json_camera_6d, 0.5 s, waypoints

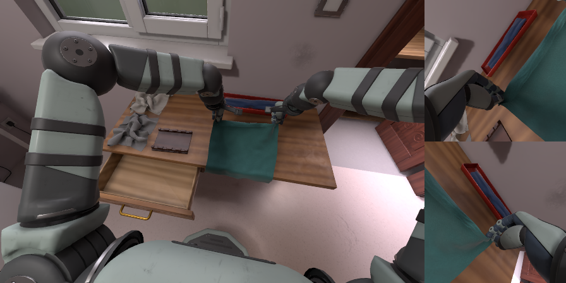R 240 -72 617, -1 67 74, 11 -74 67, 0, tips 8 43 100, 19 38 102, 4 51 107, -11 41 102. L 27 -90 636, -3 65 76, -24 73 -64, 0, tips 11 -35 103, 18 -43 106, 3 -43 105, -10 -38 103. Base. Head 10 55. Camera 1411, 0 -57 -82
{"right": {"position": [0.240, -0.072, 0.617], "rotation": [-0.994, -0.087, 0.064, 0.108, -0.739, 0.665], "gripper": 0.000, "thumb": [0.008, 0.043, 0.100], "index": [0.019, 0.038, 0.102], "middle": [0.004, 0.051, 0.107], "ring": [-0.011, 0.041, 0.102]}, "left": {"position": [0.027, -0.090, 0.636], "rotation": [0.971, 0.202, -0.131, -0.238, 0.734, -0.636], "gripper": 0.000, "thumb": [0.011, -0.035, 0.103], "index": [0.018, -0.043, 0.106], "middle": [0.003, -0.043, 0.105], "ring": [-0.010, -0.038, 0.103]}, "base": [0.000, 0.000, 0.000], "head": [0.175, 0.961]}

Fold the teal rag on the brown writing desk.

{"right": {"position": [0.250, -0.095, 0.675], "rotation": [-0.994, -0.089, 0.062, 0.109, -0.787, 0.608], "gripper": 0.000, "thumb": [0.016, 0.058, 0.091], "index": [0.016, 0.031, 0.098], "middle": [0.004, 0.039, 0.101], "ring": [-0.011, 0.041, 0.102]}, "left": {"position": [0.036, -0.113, 0.690], "rotation": [0.971, 0.201, -0.131, -0.240, 0.778, -0.581], "gripper": 0.000, "thumb": [0.016, -0.058, 0.091], "index": [0.016, -0.026, 0.097], "middle": [0.004, -0.035, 0.101], "ring": [-0.010, -0.038, 0.103]}, "base": [0.000, 0.000, 0.000], "head": [0.175, 0.961]}
